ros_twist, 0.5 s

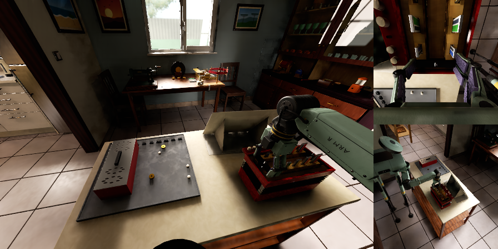R 513 -357 162, 0 0 -100, -100 -5 0, 83. Base. Camera 243 -11 571, 81 -11 -58, -13 -99 0

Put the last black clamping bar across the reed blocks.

twist: {linear: {x: 0.000, y: 0.000, z: -0.002}, angular: {x: 0.00, y: 0.00, z: 0.00}}
gripper: {position: 0.098}
cmd_vel: {linear: {x: 0.000, y: 0.000}, angular: {z: 0.000}}
